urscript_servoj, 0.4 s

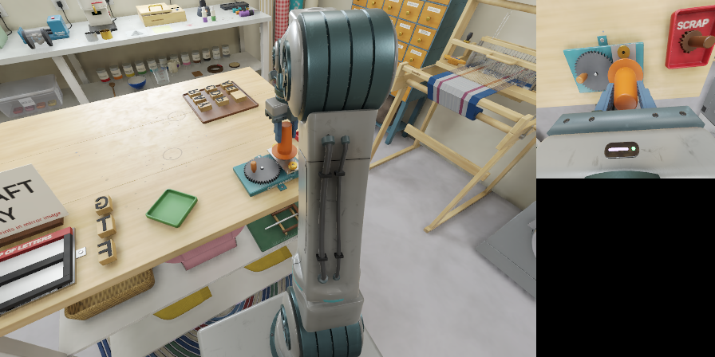R joints 14 17 -6 98 2 65 -26, 503 -151 128, 0 0 -100, 11 -99 0, 39. Torso joints 415. Base. Head -23 47. Camera -19 120 568, 63 -26 -73, -38 -92 0
servoj([0.2361, 0.2972, -0.1035, 1.7130, 0.0301, 1.1403, -0.4568])
rq_move(164)
set_torso([0.415])
set_base([0.000, 0.000, 0.0000])
set_head([-0.3944, 0.8263])

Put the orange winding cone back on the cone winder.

servoj([0.2370, 0.3144, -0.1031, 1.7330, 0.0312, 1.1089, -0.4580])
rq_move(252)
set_base([0.000, 0.000, -0.0001])
set_head([-0.3932, 0.8243])
